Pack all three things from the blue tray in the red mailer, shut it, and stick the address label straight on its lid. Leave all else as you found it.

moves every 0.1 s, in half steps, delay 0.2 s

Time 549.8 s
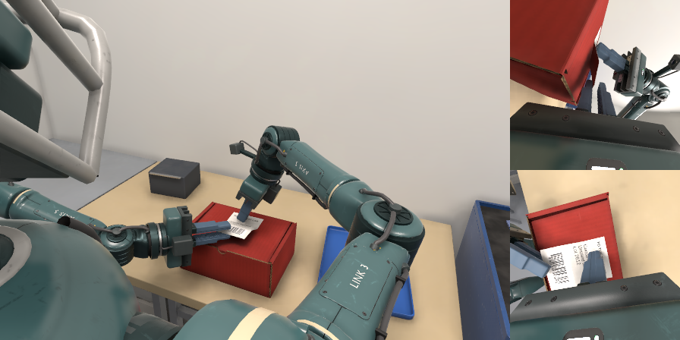C526 R492618424465592515539500592000e542575348 L488614404593510536505401513011e366587399

L465498492
L452496490500500503500
L443486506498500507500
R503512500499502499500 L434472532495500513500
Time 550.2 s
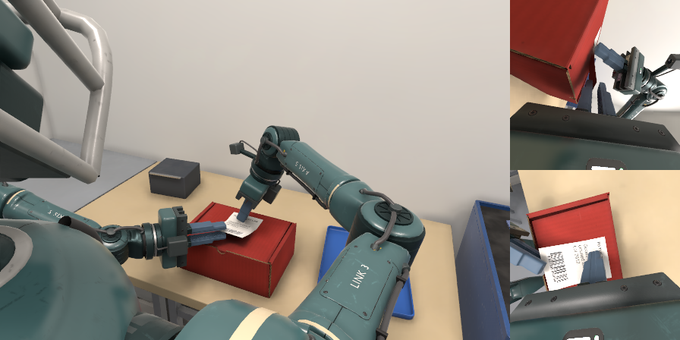C526 R492618424465592515539500592000e542575348 L484613403593510536505401513011e362587398

R503508500 L426462550492500515500
R503498500 L424458557491500517500e428424455
R498490489 L436462549494500514500
R488486467 L455470534495500510500
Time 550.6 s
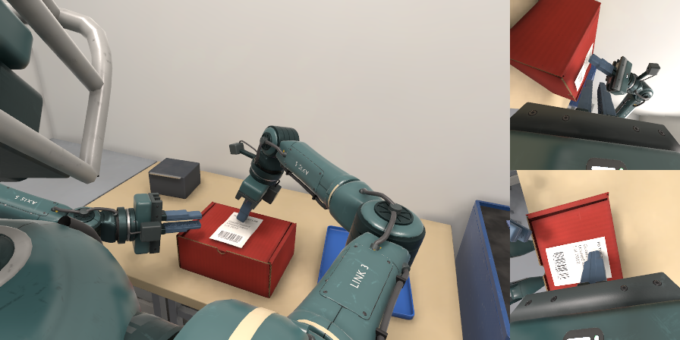C526 R492618424465592515539500592000e542574348 L471609408591518536513402515011e348577391

R480492455 L474484516497500506540
R483504461 L490494507499500501540
R490514477 L498500504500500500540
R496518490 L500502503500500500536
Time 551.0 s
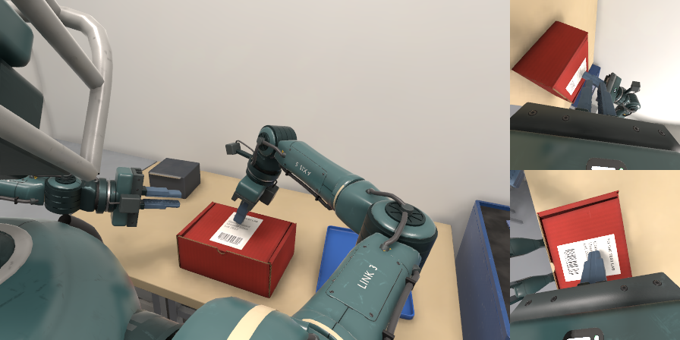C526 R490616419466593515539500592000e546573345 L461603416590526535521404519015e339567384

R500514497
hold
R500504500
R500494497
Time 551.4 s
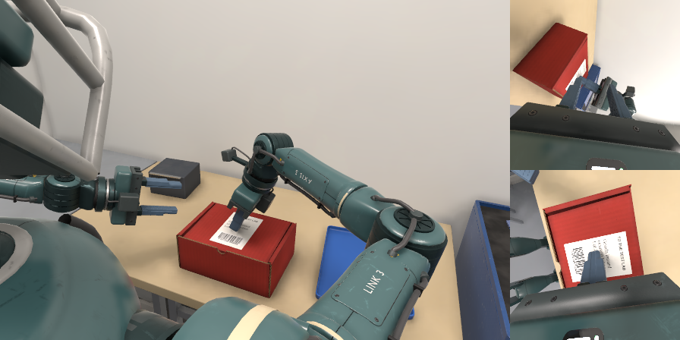C526 R489618416465593515540500592000e547575344 L460602416590526535521404519051e339567384

R495488486
R484486465e517486486
R480494455
R484506463
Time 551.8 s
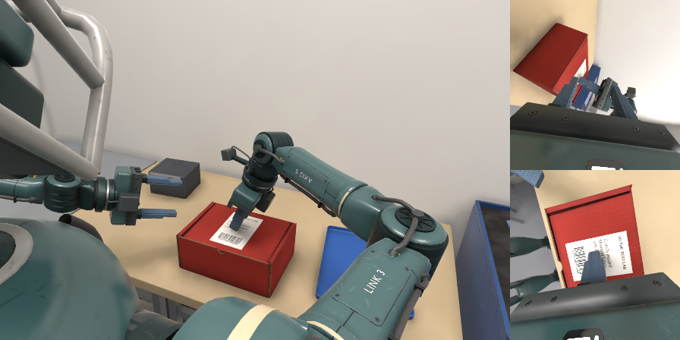C526 R489617415465593515540500592000e548574344 L460603416590526535521404519060e339567384

R491514478
R496520490
R499516496
hold
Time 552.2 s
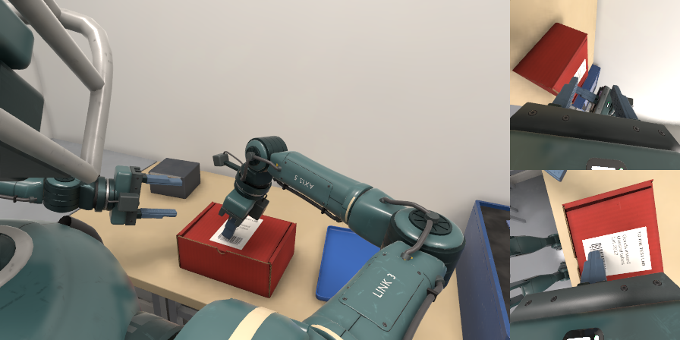C526 R485618407466593515540500592000e551573341 L460602416590526535521404519060e339567384

hold
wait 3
R500496500
R501482499497498500540
R513452499500500500540
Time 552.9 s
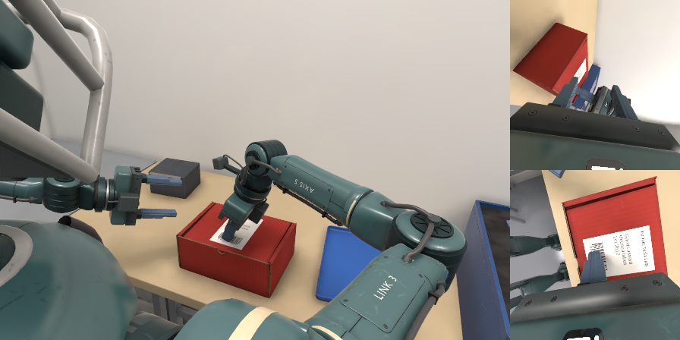C526 R485619407465592516540499592000e552574340 L460603416590526535521404519060e339567384

R527430497500500500540
R544422495500500500540
R557426494500500500539
R560430491
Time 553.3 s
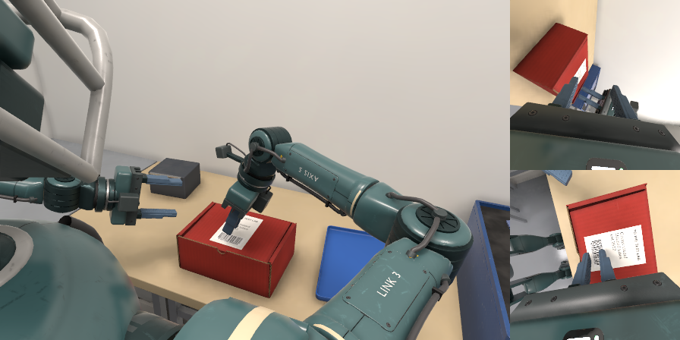C526 R488610407465593515539500592021e552570340 L460603416590526535521404519060e339567384

R557436491
R541452494
R526470498
R513486499
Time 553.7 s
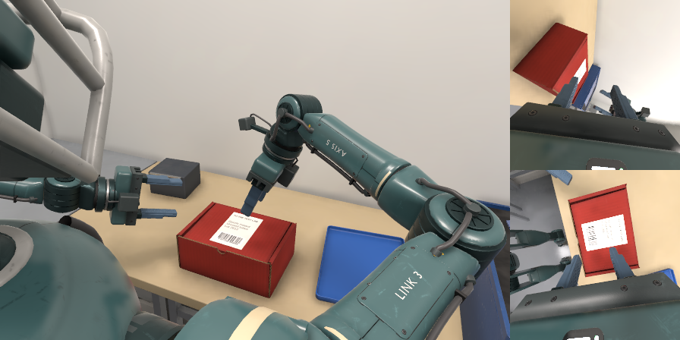C526 R500596405465593515539500592057e557564335 L460603416590526535521404519060e339567384

hold
hold
hold
hold
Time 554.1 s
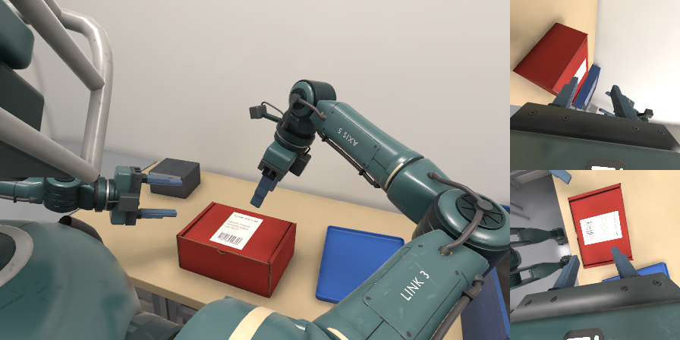C526 R503591404465593515539500592060e557562333 L460603416590526535521404519060e339567384

hold
hold
hold
hold
